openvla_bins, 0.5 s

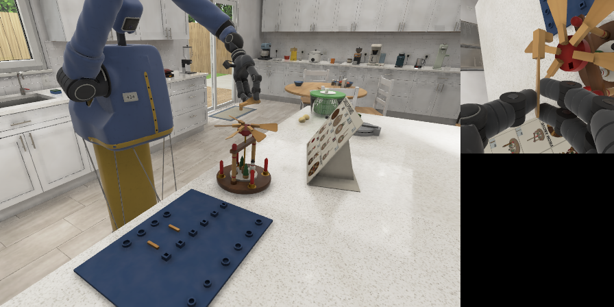R 88 -206 957, 28 90 -34, -40 43 81, 0, tips 0 -10 176, 15 9 177, -15 10 177. Base. Camera 530, 0 -91 -42

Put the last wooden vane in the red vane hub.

140 149 159 112 102 102 0 128 128 128 128 128 128 128 128 128 128 128 128
